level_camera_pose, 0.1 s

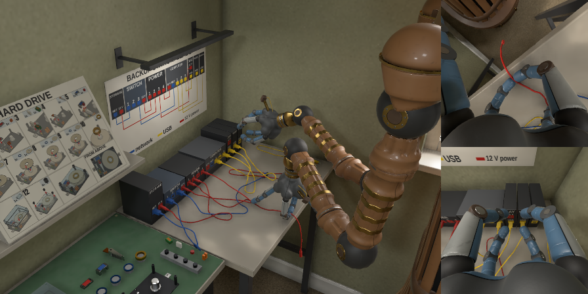R 105 842 1660, -76 45 47, 64 63 44, 42, tips 0 -31 179, 31 0 179, 0 31 179, -31 0 179. L 254 1009 1281, 0 100 0, -47 0 -89, 2, tips 0 11 163, 146 0 157, 0 -11 164, -144 0 159. Base. Camera 1011, 0 49 87, 100 0 0
R526711665424545547564563544042t500500500i500500500m500500500r500500500 L563752570500600500453500411002t500500500i500500500m500500500r500500500 B500500500

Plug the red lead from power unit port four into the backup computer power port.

L563752570500600500453500411000t500495500m500506500r497500497
